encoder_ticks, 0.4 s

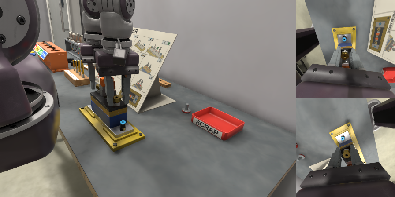R joints -29 7 29 124 0 19 -47, 296 -57 112, 1 1 -100, -97 25 -1, 30. L joints -27 12 22 128 0 18 -78, 300 69 112, 0 0 -100, 97 -24 0, 30. Torso joints 711. Base. Camera 90 -442 317, 57 71 -42, 80 -60 6
1717,2131,2380,3456,2053,2266,1514,30,1746,2184,2297,3503,2050,2258,1164,30,711,0,0,2048

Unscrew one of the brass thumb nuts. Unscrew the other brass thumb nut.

1705,2127,2383,3460,2054,2263,1858,0,1748,2189,2299,3490,2056,2260,824,0,711,0,0,2048
